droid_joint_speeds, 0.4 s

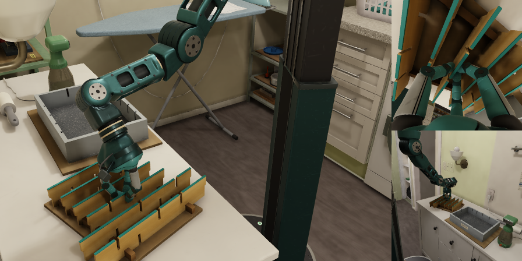R joints -40 37 47 40 -89 83, 405 367 63, 0 0 -100, 71 -70 0, 0, tips 0 -12 153, 5 3 151, -6 3 149. Torso joints 811. Base. Camera 289 1136 689, -6 -86 -51, -100 7 0

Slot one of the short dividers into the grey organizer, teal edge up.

[-0.02, -0.13, 0.75, -0.05, -0.42, 0.27, 0.80, 0.000, 0.000, 0.000, 0.000, 0.000, 0.000, 0.003, -0.003, -0.004, 0.000, 0.000, 0.000, 0.000]
